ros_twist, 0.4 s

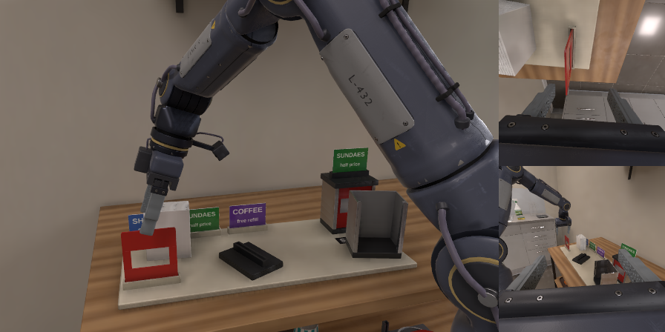R 348 -68 347, 22 97 -7, 97 -22 9, 110. L 355 619 163, -8 32 -94, -97 -24 0, 80. Base. Camera -277 451 442, 96 -1 -28, -1 -100 1

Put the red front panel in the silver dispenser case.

right_twist: {linear: {x: -0.001, y: 0.000, z: 0.000}, angular: {x: 0.00, y: 0.00, z: 0.00}}
right_gripper: {position: 0.110}
left_twist: {linear: {x: 0.044, y: 0.016, z: -0.019}, angular: {x: 0.00, y: 0.00, z: 0.00}}
left_gripper: {position: 0.040}
cmd_vel: {linear: {x: 0.000, y: 0.000}, angular: {z: 0.000}}
